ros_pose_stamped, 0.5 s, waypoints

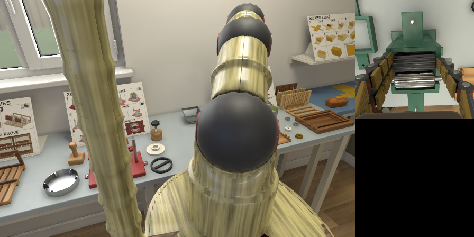R 748 -376 149, 1 0 -100, 9 -100 0, 72. Base. Camera -240 148 690, 86 -17 -48, -22 -98 -4
pose: {position: {x: 0.7476, y: -0.3759, z: 0.1485}, orientation: {x: 0.999, y: 0.045, z: 0.004, w: 0.002}}
gripper: {position: 0.0724}
base: {forward: 0.0000, left: 0.0000, turn_left: 0.000}

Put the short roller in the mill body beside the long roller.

pose: {position: {x: 0.7479, y: -0.3758, z: 0.1491}, orientation: {x: 0.999, y: 0.040, z: 0.001, w: 0.004}}
gripper: {position: 0.0856}
